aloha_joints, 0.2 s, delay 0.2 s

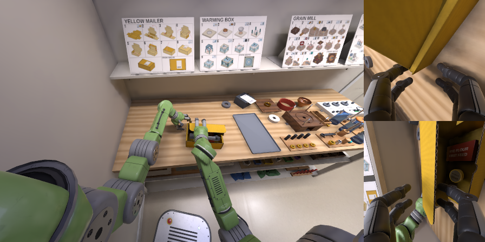R joints -33 -12 26 113 -2 -83 -133, 558 -5 202, 88 9 -46, -46 -5 -89, 53, tips 18 -34 147, 18 35 146, -18 35 147, -18 -35 146. L joints 1 22 46 23 55 -89 -31, 689 91 48, 28 -46 -85, -52 67 -53, 49, tips 18 33 147, 18 -32 146, -18 -33 147, -18 33 147. Torso joints 755. Base. Head 10 48. Camera 111 14 740, 66 12 -75, 18 -98 0
[0.014, 0.383, 0.801, 0.400, 0.953, -1.556, -0.544, 0.39, 0.018, 0.033, 0.147, 0.018, -0.032, 0.146, -0.018, -0.033, 0.147, -0.018, 0.033, 0.147, -0.585, -0.211, 0.457, 1.978, -0.037, -1.442, -2.328, 0.42, 0.018, -0.034, 0.147, 0.018, 0.035, 0.146, -0.018, 0.035, 0.147, -0.018, -0.035, 0.146, 0.755, 0.000, 0.000, 0.000, 0.176, 0.839]

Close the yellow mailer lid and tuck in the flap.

[0.014, 0.382, 0.802, 0.401, 0.954, -1.556, -0.544, 0.39, 0.018, 0.033, 0.147, 0.018, -0.033, 0.146, -0.018, -0.033, 0.147, -0.018, 0.033, 0.147, -0.513, -0.037, 0.766, 1.722, 0.547, -2.245, -2.072, 0.42, 0.018, -0.034, 0.147, 0.018, 0.035, 0.146, -0.018, 0.035, 0.147, -0.018, -0.036, 0.147, 0.755, 0.000, 0.000, 0.000, 0.177, 0.839]
